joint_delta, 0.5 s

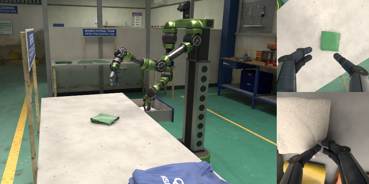R joints -43 -1 82 -42 -104 -63, 373 -66 672, 4 -12 -99, -24 96 -12, 0, tips 0 -13 145, 12 4 146, -12 3 146. L joints 8 53 61 -31 -75 -141, 796 397 1052, 10 12 -99, 64 75 16, 56, tips 0 37 145, 12 -36 147, -12 -36 147. Torso joints 608. Base. Camera 1231 2202 1441, -31 -92 -23, -95 32 1

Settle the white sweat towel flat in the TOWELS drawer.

R533476580507476452501t500525487i500481490m500482490 L500500500500500500501t500501500i500500500m500500500 B500500500
